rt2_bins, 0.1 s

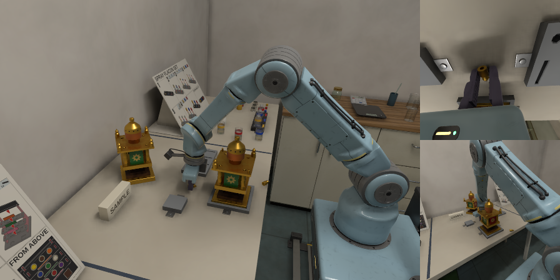R 594 -25 13, 7 0 -100, 13 -99 0, 18. Base. Camera 347 724 590, 22 -86 -46, -96 -26 3

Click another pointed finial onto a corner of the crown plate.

0 128 128 128 128 128 128 194 128 128 128
